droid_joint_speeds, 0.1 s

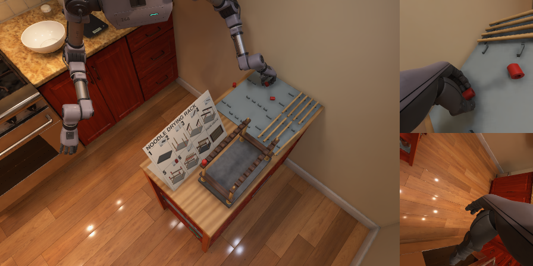R joints -17 23 97 -5 -69 0, 299 -495 46, -40 -46 -79, 91 -8 -41, 96, tips 15 -12 123, 26 105 124, 5 106 125, -16 106 122, -40 102 103. L joints -33 44 84 2 -58 111, 197 656 26, 0 0 -100, 1 -100 0, 29, tips 15 -25 124, 22 -69 125, 5 -68 125, -11 -40 66, -27 -38 59. Torso joints 692. Base. Camera 1091 -29 1204, -49 14 -86, 28 96 0

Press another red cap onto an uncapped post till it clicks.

[0.00, 0.01, 0.00, 0.01, 0.00, 0.00, 0.00, 0.000, 0.000, 0.000, 0.000, 0.000, 0.000, 0.000, 0.000, 0.000, 0.000, 0.000, 0.000, 0.000, 0.000, 0.000, 0.01, -0.01, 0.00, -0.01, -0.01, 0.00, 0.70, 0.000, 0.000, 0.000, 0.000, 0.000, 0.000, 0.000, 0.000, 0.000, 0.000, 0.000, 0.000, 0.000, 0.000, 0.000, 0.000, 0.000, 0.000, 0.00]
